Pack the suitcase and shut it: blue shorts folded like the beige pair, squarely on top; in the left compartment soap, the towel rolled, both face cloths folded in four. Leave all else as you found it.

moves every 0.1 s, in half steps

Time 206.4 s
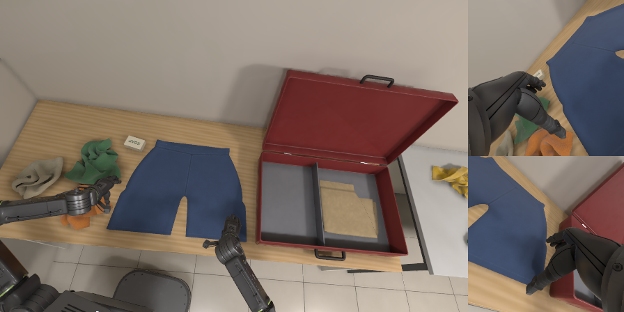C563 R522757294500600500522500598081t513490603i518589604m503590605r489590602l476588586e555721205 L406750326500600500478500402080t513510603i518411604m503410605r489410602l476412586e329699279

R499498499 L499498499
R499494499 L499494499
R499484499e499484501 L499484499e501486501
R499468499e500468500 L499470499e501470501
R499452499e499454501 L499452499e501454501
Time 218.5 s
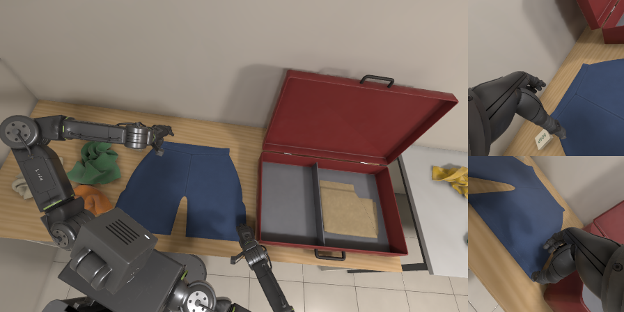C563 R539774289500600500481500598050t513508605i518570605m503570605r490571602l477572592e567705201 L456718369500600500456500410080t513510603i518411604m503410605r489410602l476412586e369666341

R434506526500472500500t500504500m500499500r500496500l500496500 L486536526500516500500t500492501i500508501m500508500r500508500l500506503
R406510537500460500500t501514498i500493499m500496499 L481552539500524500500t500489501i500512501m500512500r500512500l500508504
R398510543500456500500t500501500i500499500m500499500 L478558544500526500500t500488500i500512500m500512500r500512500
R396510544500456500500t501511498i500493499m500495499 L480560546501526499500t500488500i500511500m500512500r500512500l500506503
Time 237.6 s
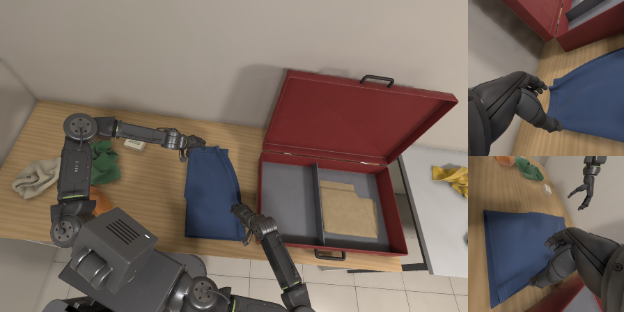C563 R534760307500600499439500579070t513498604i518581606m503581605r490581602l476582589e573708219 L484754378500600500419500441070t512502605i518419606m503419605r490419602l476418589e395683356

R488534560501536499500 L497548429500458500500
R486534562501536499500i500501500 L497550426500456500500
R486534562501536499500 L496548428501454499500
R486534562503536500500 L496550425501454499500e544530509
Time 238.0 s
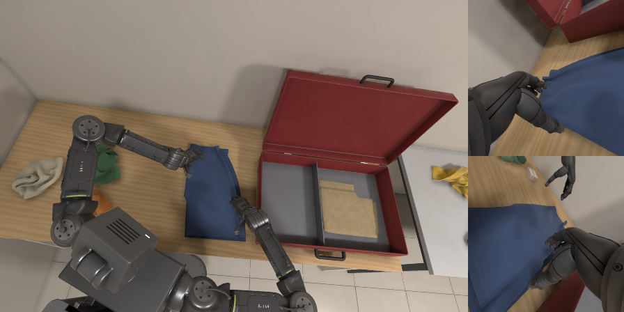C563 R533766317500600499456501590074t513496604i518582606m503583605r490583602l476583589e574714228 L484762366500600500436500423074t512504604i518417606m503417605r490417602l477417588e399687357

R486534562503536500500 L497550426500456497500
R486534562501538499500 L497550426500456500500
R486536562501538499500e489538565 L496550428500456500500e571530500
R486538559501538499500 L496552428500456500500e585516495
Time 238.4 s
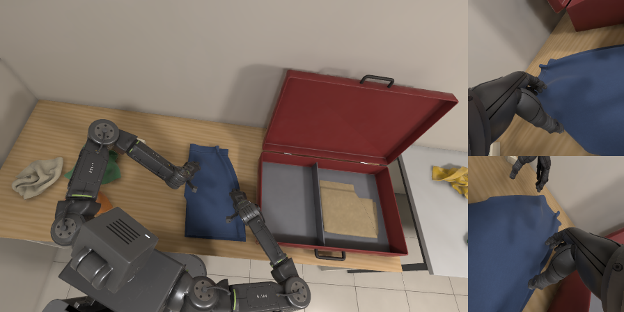C563 R531772327500600500476500597074t513496604i518582606m503583605r490583602l476583589e572721238 L484770355500600500458500409074t512504604i518417606m503417605r490417602l477417588e408693358

R488542555501536499500 L496554433500456500500e600502487
R491548546501532499500 L497558440500462500500e598500483
R493554539501530499500 L496562449500468500500e587510482
R494560532501526499500 L496562457500472500500e571530483
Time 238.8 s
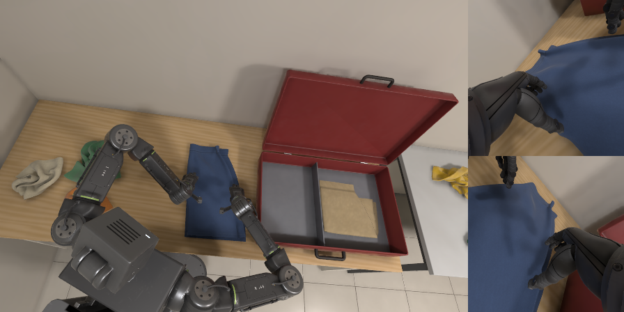C563 R530780335500600500493500600074t513496604i518582606m503583605r490583602l476583589e570727246 L483780345500600500477500403074t512504604i518417606m503417605r490417602l477417588e423693356

R496558525501524499500 L496560466500476500500
R496552517500518500500 L495552474500482500500
R497542511 L495542483
R497532506 L496532490
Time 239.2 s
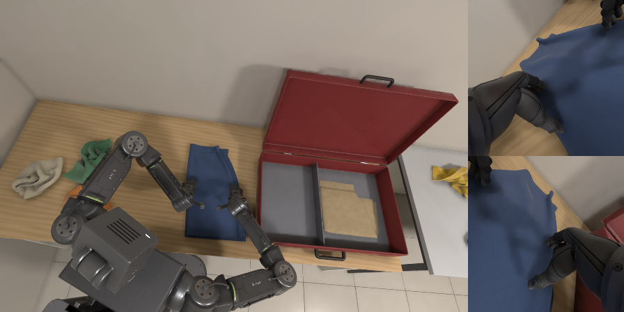C563 R530788338500600500503500600074t513496604i518582606m503583605r490583602l476583589e567733250 L483788341500600500487500401074t512504604i518417606m503417605r490417602l477417588e430700354

R499526501 L497526494
R497522500 L499522499
R497518500 L499518499
R497512500 L497512500
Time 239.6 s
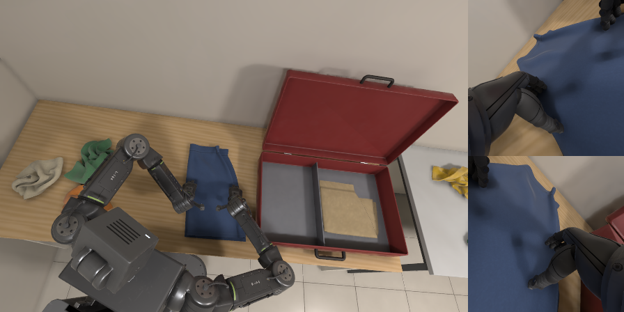C563 R530792338500600500503500600074t513496604i518582606m503583605r490583602l476583589e566735250 L483792341500600500487500401074t512504604i518417606m503417605r490417602l477417588e431704353

L497506500
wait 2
Lt500501500
R499502499
L499502499i500500499
Rt500502500r500496500l500497501 Lt500499500m500501500r500504500l500503501
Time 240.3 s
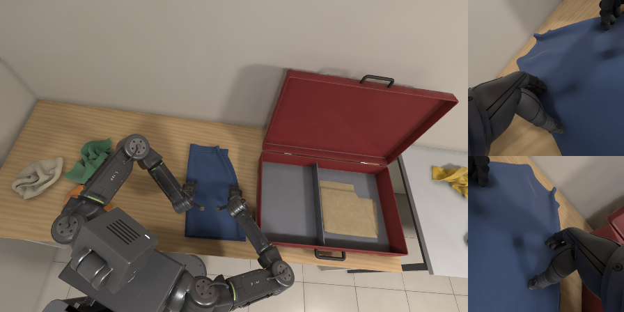C563 R530793338500600500503500600074t513496604i518582606m503583605r490583602l476583589e565735250 L483793341500600501487501401074t512504605i518418605m503418605r490417602l477417588e431704353

R499502499t500514501i500494501m500496500r500494500l501496502 Lt500486501i500506501m500504500r500506500l500505502
Rt501528500i500487501m500492500 Lt501472500i500513502m500509500
Rt502535497i500482501m500489500r500496500l500497501 Lt502465497i499518501m500511500r500504500l500503501
Rt502531495i500483500m500489500r500496500l500496501 Lt502469495i499517500m500511500r500504500l500503501
